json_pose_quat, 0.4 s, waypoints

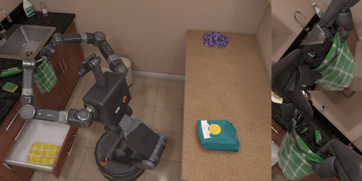R 610 -62 1092, 15 8 -99, 88 45 17, 0, tips 17 42 123, 21 56 126, 4 56 125, -12 53 120, -27 52 109. L 609 66 1092, 16 -8 -98, -88 44 -18, 0, tips 14 -40 125, 23 -55 127, 4 -57 126, -13 -48 122, -28 -49 110. Base. Camera -573 696 2130, 32 -57 -76, -89 -46 -3
{"right": {"position": [0.610, -0.062, 1.092], "rotation": [0.044, 0.521, 0.850, 0.071], "gripper": 0.000, "thumb": [0.017, 0.042, 0.123], "index": [0.021, 0.056, 0.126], "middle": [0.004, 0.056, 0.125], "ring": [-0.012, 0.053, 0.120], "little": [-0.027, 0.052, 0.109]}, "left": {"position": [0.609, 0.066, 1.092], "rotation": [0.046, -0.522, 0.849, -0.075], "gripper": 0.000, "thumb": [0.014, -0.040, 0.125], "index": [0.023, -0.055, 0.127], "middle": [0.004, -0.057, 0.126], "ring": [-0.013, -0.048, 0.122], "little": [-0.028, -0.049, 0.110]}, "base": [0.000, 0.000, 0.000]}

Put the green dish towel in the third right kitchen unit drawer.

{"right": {"rotation": [0.044, 0.521, 0.850, 0.072], "thumb": [0.017, 0.057, 0.116], "index": [0.020, 0.042, 0.120], "middle": [0.004, 0.051, 0.123], "ring": [-0.012, 0.054, 0.121]}, "left": {"rotation": [0.046, -0.522, 0.849, -0.074], "thumb": [0.017, -0.065, 0.114], "index": [0.020, -0.040, 0.121], "middle": [0.005, -0.048, 0.123]}, "base": [-0.026, 0.040, 0.195]}
